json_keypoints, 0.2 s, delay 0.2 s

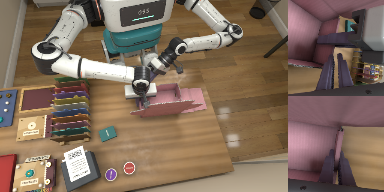R 438 -110 30, 0 0 -100, -21 -98 0, 9. L 390 -96 88, 27 -75 -61, 20 -58 79, 9. Base. Camera 709 -229 791, -36 19 -91, 34 94 6
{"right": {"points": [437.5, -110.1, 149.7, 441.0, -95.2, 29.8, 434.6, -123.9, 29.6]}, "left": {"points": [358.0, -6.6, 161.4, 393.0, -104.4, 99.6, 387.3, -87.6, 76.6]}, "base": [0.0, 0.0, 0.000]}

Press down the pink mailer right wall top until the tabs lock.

{"right": {"points": [438.5, -108.0, 146.0, 441.7, -94.5, 26.0, 435.8, -121.1, 26.0]}, "left": {"points": [374.7, 7.5, 195.7, 405.7, -82.7, 120.9, 399.5, -58.5, 97.0]}, "base": [0.0, -0.1, 0.000]}
